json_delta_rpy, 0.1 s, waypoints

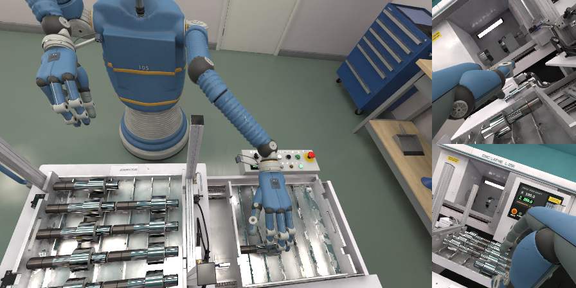R 684 -112 316, 53 27 -80, 83 2 56, 56, tips 27 33 198, 37 115 199, 7 116 199, -17 53 108. L 1034 522 87, 58 0 -82, -82 0 -58, 0, tips 107 -152 127, 37 -151 199, 7 -168 199, -22 -169 194. Camera 1185 188 908, -54 18 -82, 9 98 16

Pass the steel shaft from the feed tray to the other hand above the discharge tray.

{"right": {"position": {"x": 0.6, "y": 0.3, "z": -1.6}, "rotation": {"roll": 0.3, "pitch": -0.1, "yaw": 0.1}, "thumb": {"thumb_x": 0.1, "thumb_y": -0.8, "thumb_z": -0.3}, "index": {"index_x": 0.7, "index_y": -0.2, "index_z": 0.0}, "ring": {"ring_x": 0.0, "ring_y": 0.0, "ring_z": 0.2}}, "left": {"position": {"x": 26.1, "y": 0.3, "z": -39.2}, "rotation": {"roll": -0.1, "pitch": 4.8, "yaw": -0.1}, "thumb": {"thumb_x": -0.3, "thumb_y": -0.3, "thumb_z": 0.2}, "index": {"index_x": -0.1, "index_y": 0.4, "index_z": 0.0}, "ring": {"ring_x": 0.1, "ring_y": 0.4, "ring_z": 0.0}}}
